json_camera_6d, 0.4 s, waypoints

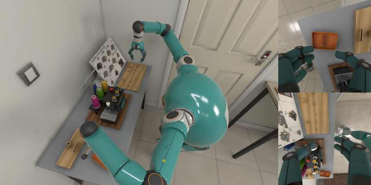R -15 -252 1043, -4 66 75, 97 20 -13, 50, tips 0 -34 145, 12 33 146, -12 33 146. L -205 303 720, -5 66 75, -87 -40 30, 50, tips 0 34 131, 12 -33 132, -12 -33 132. Base. Camera 918, 4 -66 -75
{"right": {"position": [-0.015, -0.252, 1.043], "rotation": [0.237, -0.721, 0.651, 0.971, 0.201, -0.130], "gripper": 0.050, "thumb": [0.000, -0.034, 0.145], "index": [0.012, 0.033, 0.146], "middle": [-0.012, 0.033, 0.146]}, "left": {"position": [-0.205, 0.303, 0.720], "rotation": [-0.498, 0.631, -0.594, -0.866, -0.400, 0.302], "gripper": 0.050, "thumb": [0.000, 0.034, 0.131], "index": [0.012, -0.033, 0.132], "middle": [-0.012, -0.033, 0.132]}, "base": [0.000, 0.000, 0.000]}

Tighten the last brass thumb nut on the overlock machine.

{"done": true}
